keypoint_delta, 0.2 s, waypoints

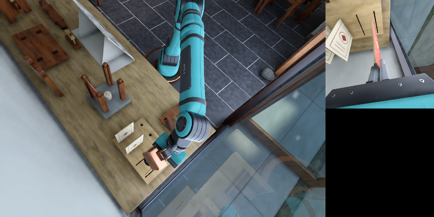R 59 693 86, -43 81 -40, 71 2 -71, 3. Camera 919, 11 90 41, 99 -12 0

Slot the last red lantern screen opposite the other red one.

R472444542522500477520500488
